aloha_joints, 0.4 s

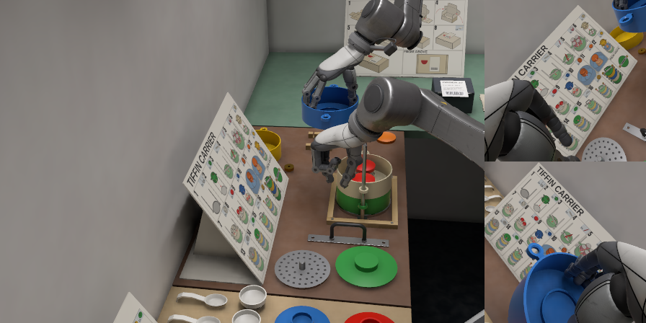R joints 103 50 -94 119 62 -59 83, 632 -12 265, 0 0 -100, 94 34 1, 91, tips 11 5 137, 25 113 135, 6 112 136, -11 114 131. L joints 67 85 -60 127 75 -57 39, 606 294 262, 0 0 -100, -91 42 0, 6, tips 16 -35 134, 17 -66 136, 7 -47 80, -11 -43 72. Torso joints 699. Base. Camera 539 1319 950, 21 -82 -53, -98 -20 -7
[1.171, 1.490, -1.044, 2.209, 1.312, -0.994, 0.687, 0.05, 0.016, -0.035, 0.134, 0.017, -0.066, 0.136, 0.007, -0.047, 0.080, -0.011, -0.043, 0.072, 1.800, 0.880, -1.648, 2.079, 1.090, -1.030, 1.444, 0.88, 0.011, 0.005, 0.137, 0.025, 0.113, 0.135, 0.006, 0.112, 0.136, -0.011, 0.114, 0.131, 0.699, 0.000, 0.000, 0.000]

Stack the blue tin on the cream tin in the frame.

[1.172, 1.488, -1.045, 2.208, 1.311, -0.995, 0.688, 0.05, 0.016, -0.035, 0.134, 0.016, -0.066, 0.136, 0.007, -0.047, 0.079, -0.011, -0.043, 0.072, 1.809, 0.873, -1.641, 2.302, 1.005, -1.141, 1.662, 1.00, 0.005, -0.041, 0.117, 0.025, 0.113, 0.135, 0.010, 0.138, 0.126, -0.018, 0.128, 0.126, 0.699, 0.000, 0.000, 0.000]
